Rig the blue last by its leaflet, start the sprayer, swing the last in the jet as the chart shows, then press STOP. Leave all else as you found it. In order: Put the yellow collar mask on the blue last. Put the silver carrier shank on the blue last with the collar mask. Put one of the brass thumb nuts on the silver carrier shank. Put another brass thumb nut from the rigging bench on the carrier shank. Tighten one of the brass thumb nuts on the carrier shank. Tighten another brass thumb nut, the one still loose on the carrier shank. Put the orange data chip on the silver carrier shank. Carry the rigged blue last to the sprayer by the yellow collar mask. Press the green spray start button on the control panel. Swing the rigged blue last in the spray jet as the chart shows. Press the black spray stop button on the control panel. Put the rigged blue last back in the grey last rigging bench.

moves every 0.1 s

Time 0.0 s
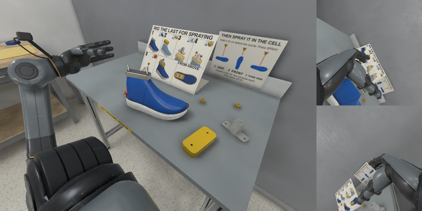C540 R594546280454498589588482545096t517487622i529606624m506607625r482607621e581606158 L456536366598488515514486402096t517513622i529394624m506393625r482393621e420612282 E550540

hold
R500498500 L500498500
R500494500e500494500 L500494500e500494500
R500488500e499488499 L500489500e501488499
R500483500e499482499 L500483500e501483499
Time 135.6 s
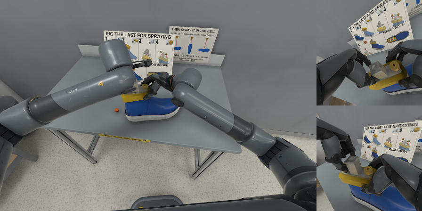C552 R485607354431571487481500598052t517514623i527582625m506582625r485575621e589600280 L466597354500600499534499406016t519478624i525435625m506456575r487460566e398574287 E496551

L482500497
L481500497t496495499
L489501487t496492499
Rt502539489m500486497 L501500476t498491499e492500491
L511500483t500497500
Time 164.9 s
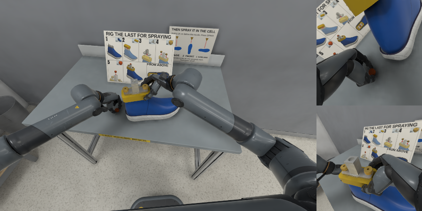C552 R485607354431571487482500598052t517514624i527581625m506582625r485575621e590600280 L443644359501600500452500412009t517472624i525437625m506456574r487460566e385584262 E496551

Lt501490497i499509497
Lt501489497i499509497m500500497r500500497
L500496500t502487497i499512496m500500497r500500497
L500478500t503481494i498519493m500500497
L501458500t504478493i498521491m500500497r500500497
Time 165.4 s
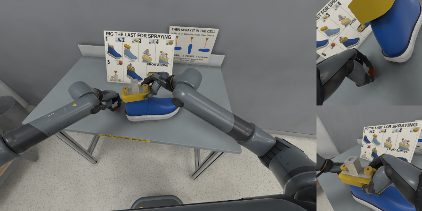C552 R485607354431571487482500598052t517514624i527581625m506582625r485575621e590600280 L443638359501600500452500412006t515470623i525438624m506456569r487460561e384582262 E496551

L504449498500496500500i498522491m500500497r500500497
L507447495500492500500t505478493m500500497
L509448493500488501500t506478493m500500497r500499498
L511449493500486501500m500500497r500499498
L511450493500485500500
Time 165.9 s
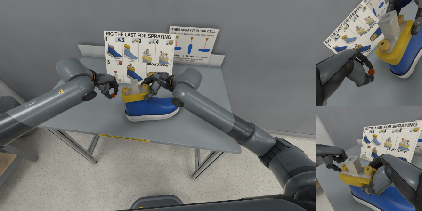C552 R485607354431571487482500598052t517514624i527581625m506582625r485575621e590600280 L447610356500600501470500405006t514470623i525439624m506456565r487459558e381574264 E496551

L511449493500485500500
L512449492499485500500t507478492m500499499r500499499e504484518
L513451492499485500500
L513459492500484500500
L514469491500483500500
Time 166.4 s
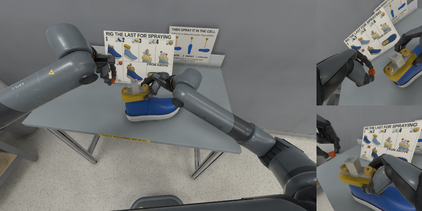C552 R485607354431571487482500598052t516514624i527581625m506582625r485575621e590600280 L454586352500600501499501400006t515469623i525438625m506455564r487458556e384568273 E496551

L517482492500482501500
L522493494500483501500
L529499499499490500500
L532500504499496500500
L522500504
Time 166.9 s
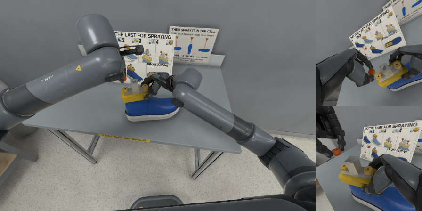C552 R485607354431571487482500598052t517514624i527581625m506582625r485575621e590600280 L467582351500600500519500402006t515469623i525438625m506455564r487458556e395568286 E496551

hold
hold
hold
Lt507478493r500499500
hold
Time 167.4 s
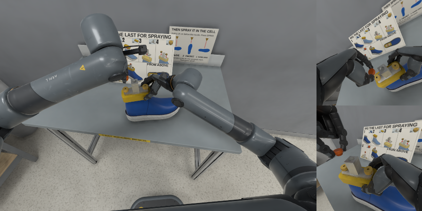C552 R485607354431571487482500598052t516514624i527581625m506582625r485575621e590600280 L468582351500600500519500402006t516470623i525438625m506455564r486457556e396568288 E496551

hold
hold
L509500502
L517501504
L519503505
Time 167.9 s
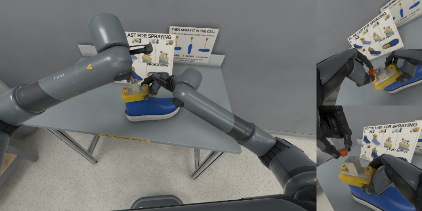C552 R485607354431571487482500598052t516514624i527581625m506582625r485575621e590600280 L472583352500600500519500402007t516470623i525438625m506455564r486457556e399568290 E496551

L515506504
L508504502
hold
hold
hold
L500501500
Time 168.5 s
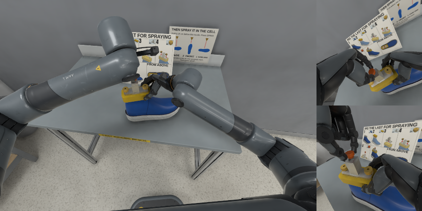C552 R485607354431571487482500598052t516514624i527581625m506582625r485575621e590600280 L475584353500600500519500402007t516470623i525438625m506455564r486457556e402568292 E496551

L500502500
L500503499
L500504499
L500504500
L500503500
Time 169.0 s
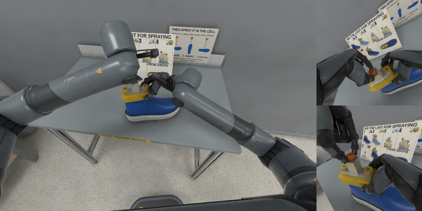C552 R485607355431571487482500598052t516514624i527581625m506582625r485575621e590600280 L475586352500600500519500402007t516470623i525438625m506455564r486457556e402569292 E496551

L500504500
L500505500
L501505500
L501505500
L500506500t507477492
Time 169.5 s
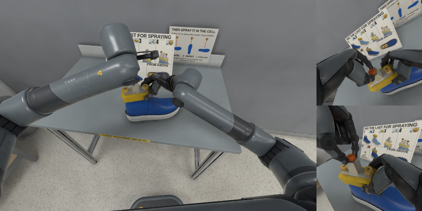C552 R485607355431571487482500598052t516514624i527581625m506582625r485575621e590600280 L475587353500600501519501402007t516470623i525439624m506455564r486457556e402570292 E496551

L500500500500500500500
hold
hold
R500500500
hold
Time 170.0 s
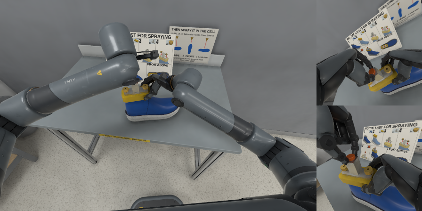C552 R485607355431571487482500598052t516514624i527581625m506582625r485575621e590600280 L475587352500600501519501402007t517470623i525438624m506455564r486457556e401570291 E496551

hold
L501499500t504482495i498517494
L501498500t501494498i499506498
Lt500501500i500499500
Rt506540488i498475495m499485496 L500498500t500502500
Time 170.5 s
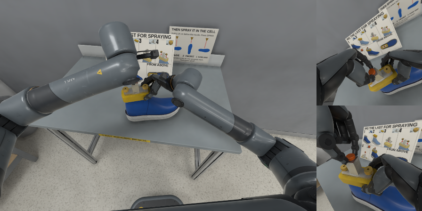C552 R485607354431571487482500598052t516514624i527581625m506582625r485575621e590600280 L475586352500600501519501402009t517472623i525437625m506455564r486457556e402569292 E496551

L500494500t501502500i500499500
L500489499t501502500i500498500
L500489495t501505500i501494500m500500502r500501502e499492502
L500492491t500505500i501493500m500501505r500501505e496489500
L500497487i500495500m500502507r500501505e493487498
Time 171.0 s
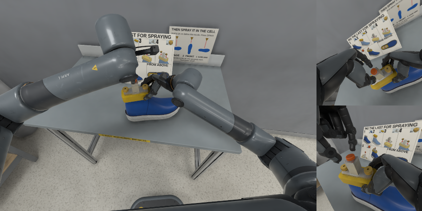C552 R485607354431571487482500598052t517514624i527581625m506582624r485575621e590600280 L475582350500600501519501402017t518477624i526430625m506456567r487458560e401567292 E496551

L500499485m500501508r500501505e492486497
L500500489t499500500r500501505e495490498
L500500496499500500500m500499504r500501504
Lr500501503
Lr500501502
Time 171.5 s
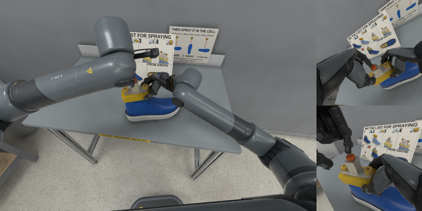C552 R485607354431571487482500598052t517514624i527581625m506582624r485575621e590600280 L475582346500600500519500402018t517478624i526429625m506456574r487460566e398563291 E496551

Lm500500501
L500501500
L499503500
L499504500
L500504500
L500504500
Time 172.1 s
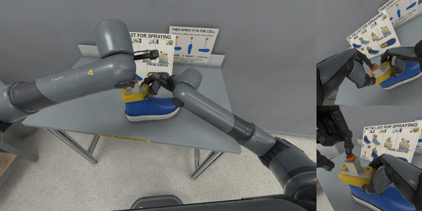C552 R485607354431571487482500598051t517514624i527581625m506582624r485575621e590600280 L475583346500600500519500402018t517478624i526429625m506456575r487460567e398563291 E496551

L499505500
L499506500500500500500
L499507500
L499508500
L499509500i500498501
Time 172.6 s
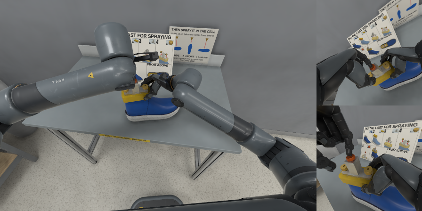C552 R485607355431571487482500598051t517514624i527581625m506582624r485575621e590600280 L475584347500600502519502402018t517478624i526431624m506456575r487460567e398564291 E496551

L500500500499500500500
Li500497501
Li500497501
R500500500 Li500499500
hold
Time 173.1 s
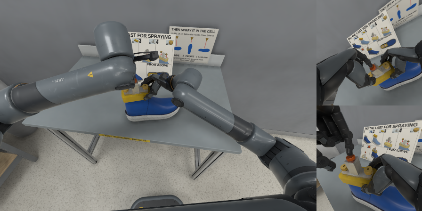C552 R485607355431571487482500598051t517514624i527581625m506582624r485575621e590600280 L475584347501600501519501402018t517478624i526429625m506456575r487460567e398564291 E496551

hold
Rt503525495i499485498m499491498 L500501499
Rt500504500i500497500m500498500 L500501499499500501500
Rt500499500i500501500m500501500r500501500
Rt500499500i500501500m500501500r500502500
Rt500499500i500502500m500502500r500503500
Rt500498500i500502500m500502500r500504500
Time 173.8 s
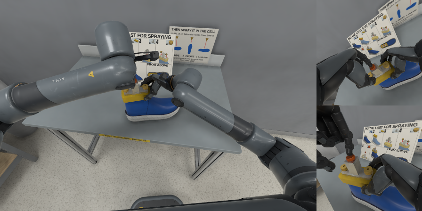C552 R485607355431571487482500598057t517511624i527584625m506584625r485577621e590600280 L475584346500600501519501402019t517478624i526429625m506456575r487460567e398564291 E496551

Rt500492499i501507500m500508500r499510500
Rt500487499i501512500m500512500r499514500 Li500501500
Rt500490500i501510500m500510500r499513500
Rt500495500i500504500m500504500
Ri500498500m500498500
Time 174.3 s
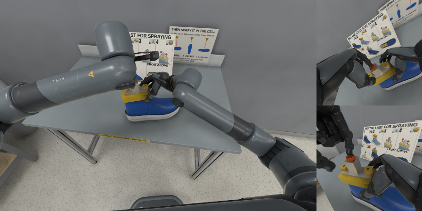C552 R485607355431571487482500598080t516499623i528595625m506596625r483593621e590600280 L475584346500600501519501402019t517478624i526429625m506456575r487460567e398564291 E496551

Rt500501500 Li500501500
hold
hold
hold
R500497500e500497500 L499499500e499498499
R500491500e500491500 L499493500i500502500e499492499
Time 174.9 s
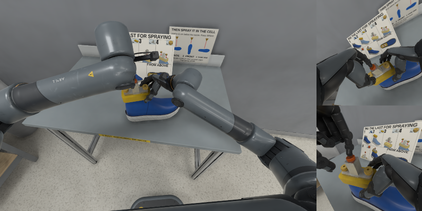C552 R485607354431571487482500598077t517500623i528593625m506593625r483593621e590601280 L475584346500600501519501402018t517478624i526429625m506456575r487460567e398564291 E496551

R500484500e500484500 L500484500i500501500e499484499
R500478500e500479501 L500477499e500479500
R500473499e500477502 L500472499i500499500e500477501
R500475499e500478501 L501475499e500478501
R500478500e500479500 L500478500e500478500
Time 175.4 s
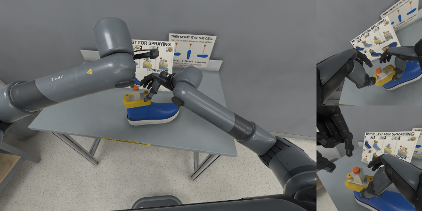C552 R485606354431571487482500598076t517500623i528593625m506593625r483593621e590601281 L475583346500600500519501402018t517478624i526430625m506456575r487460567e398564291 E496551

R500480501e500479500 L500479500e499479500
R500480500e500479500 L500479500e500480500
R500479500e500479500 L500479500e500480500
R500479500e500479500 L500479500e499479499
R500479500e500479500 L500479500e499479499
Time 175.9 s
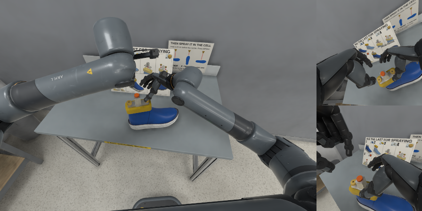C552 R485606355431571487482500598076t517500623i528593625m506593625r483593621e590601281 L475582346500600500519501402018t517478624i526429625m506456575r487460567e398564291 E496551

R500480499e500480499 L500480500e499479499
R500483500e500481498 L500483500e499481499
R500488500e500483498 L500488500e499484498
hold
L500499500
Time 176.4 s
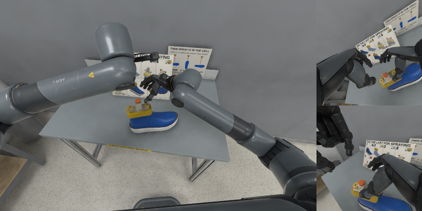C552 R485608355431571487482500598076t517500623i528593625m506593625r483593621e590600280 L475585346500600500519500402018t517478624i526429625m506456575r487460567e398564291 E496551

R500500500
hold
hold
hold
Lt500504501i500495501m500500504r500500501
Lt500514502i502483502m500498520r500501513
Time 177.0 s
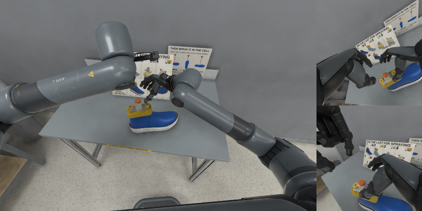C552 R485607355431571487482500598076t517500623i528593625m506593625r483593621e590600280 L475584346500600500519501402019t517478624i526429625m506456576r487460567e398564291 E496551

Lt500526500i503473500m500478541r500489539
Lt500530498i503473498m500445544r497453553
Lt500523496i502482497m500446529r495436541
Li501490497m500461509r496450518
Lm500480500r498476500
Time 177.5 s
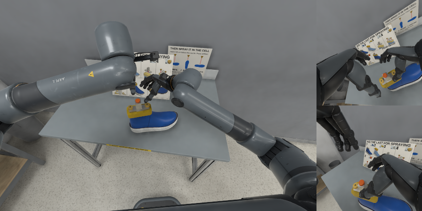C552 R485607355431571487482500598076t517500623i528593625m506593625r483593621e590600280 L475584346500600500519501402095t516511622i529396624m506403625r483405624e398564291 E496551

Lr499488497
Lr499492498
B500500496
B500500486
B500500471
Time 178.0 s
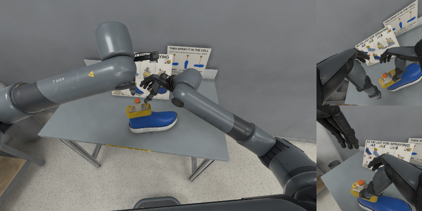C552 R486607355431571487482500598076t517500623i528593625m506593625r483593621e590600280 L475584346500600500519501402096t516513621i529394623m506393625r482394621e398564291 E496551

R502499500 L502500500 B500500457
L504500500500501500500 B500500446
B500500438
R502500500 B500500431
B500500427
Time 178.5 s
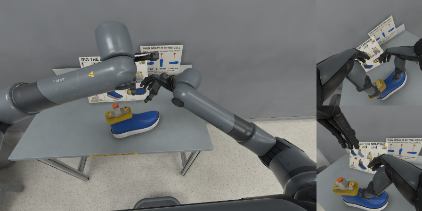C552 R486607355431571487482500598076t517500623i528593625m506593625r483593621e590600280 L475584346500600500518500402096t516513621i529394623m506393625r482393621e398564290 E496551

L500499499 B500500424
B500500423
B500500424
B500500429
B500500436
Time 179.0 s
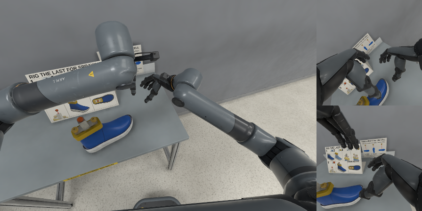C552 R486607355431571487482500598076t517500623i528593625m506593625r483593621e590600280 L475584346500600500518500402096t516513621i529394623m506393625r482393621e398564291 E496551

B500500445
B500500456
L498500499 B500500469
R498500499 B500500482
L498500500
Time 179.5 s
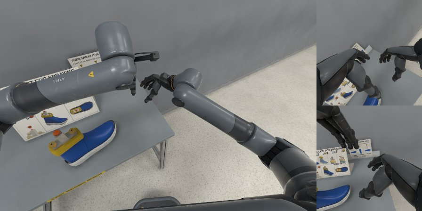C552 R486607355431571487482500598076t517500623i528593625m506593625r483593621e589600280 L475584346500600500518500402096t516513621i529394623m506393625r482393621e398564291 E496551

R497500500 L497500500
R498500500
hold
hold
hold
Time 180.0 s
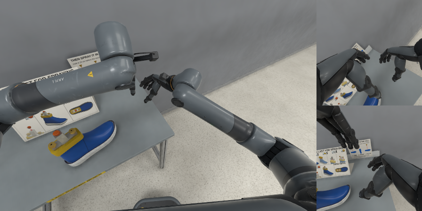C552 R485607355431571487482500598076t517500623i528593625m506593625r483593621e590600280 L475584346500600500518500402096t516513621i529394623m506393625r482393621e398564290 E496551

hold
hold
L499500501
L500499503501501500500e502506500
L500498507503501500500e505513500
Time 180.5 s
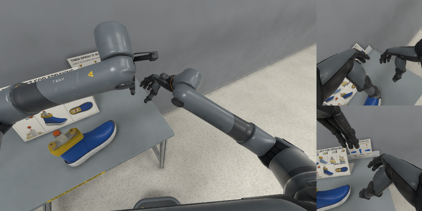C552 R485607355431571487482500598076t517500623i528593625m506593625r483593621e590600280 L475584347500600501518501402096t516513621i529394623m506393625r482393621e398565290 E496551

L500498511505501501500e507519500
L497499515507501501500e510527498
L493499517508500501500e513533496
L487501519508498502500e516537493
L480505519507496504500e520542490
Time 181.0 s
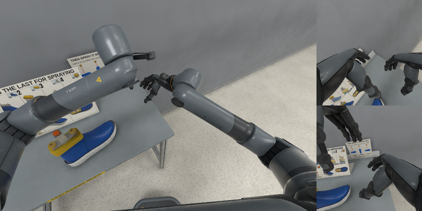C552 R485607355431571487482500598076t517500623i528593625m506593625r483593621e590600280 L472583356498599513518513402096t516513621i529394623m506393625r482393621e404580289 E496551

L471511516506493506500e523546485
L462518512504490507500e525547480
L453525506500487509500e528546475
L446532497497484511500e531544471
L442536488493482513500e532539469
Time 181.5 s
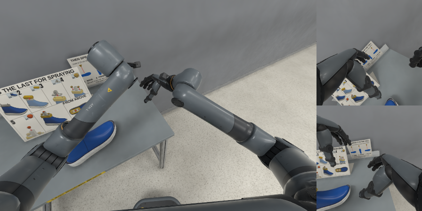C552 R485607355431571487482500598076t517500623i528593625m506593625r483593621e590600280 L450593361482597514534520408096t516513621i529394623m506393625r482393621e418604277 E496551

L443535479490481515500e533532471
L447531472487481515500e533525474
L454528466485482515500e531519478
L461524463483483514500e529514481
L469520462482484513500e527511484
